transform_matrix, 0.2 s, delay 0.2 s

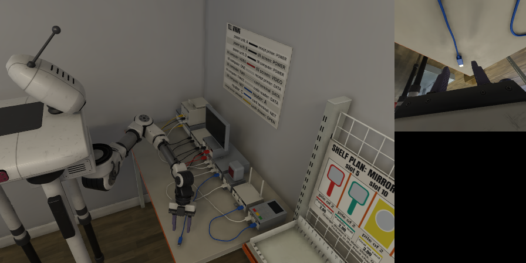R 513 -145 857, -23 -36 -91, 84 -55 1, 52. Base. Camera 280 -862 1850, 33 77 -55, 92 -39 0
matrix: 0.496 0.838 -0.226 0.513 0.758 -0.545 -0.357 -0.145 -0.423 0.006 -0.906 0.857; gripper: 0.052
base: 0.000 0.000 0.000

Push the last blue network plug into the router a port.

matrix: 0.499 0.836 -0.229 0.510 0.756 -0.549 -0.357 -0.148 -0.424 0.005 -0.906 0.849; gripper: 0.024
